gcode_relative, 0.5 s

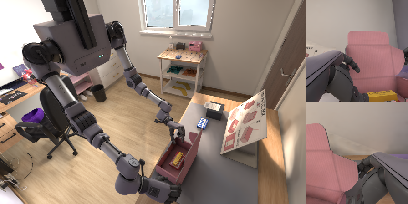R 685 -174 151, 15 67 -73, 99 -5 16, 54, tips 15 12 124, 24 81 125, 5 81 125, -14 81 122, -35 82 110. L 592 69 110, 58 -61 -54, -76 -17 -63, 34, tips 17 -13 125, 24 -81 126, 5 -44 74, -11 -40 66, -27 -38 59. Base. Camera 826 -418 865, -49 60 -63, 81 58 -8

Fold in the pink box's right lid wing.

T1 G91 G1 X-62.4 Y32.2 Z-8.1 A-0.9 B-4.4 C-1.2 S53.9
T2 G91 G1 X0.0 Y0.0 Z0.0 A0.0 B0.0 C0.0 S50.5
T2 M100 (thumb) -1.6 1.4 -0.9
